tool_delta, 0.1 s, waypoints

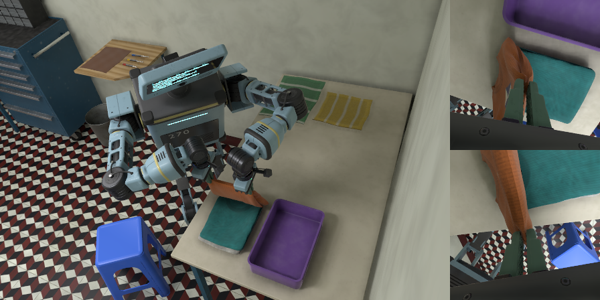R -213 1120 965, 7 99 15, -41 17 -90, 7. L -56 1122 894, 7 98 16, -40 18 -90, 6. Base. Camera 2118, -10 70 70, 99 13 0

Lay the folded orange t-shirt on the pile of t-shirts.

R500521511500500500499 L500521510500500500499 B501500500
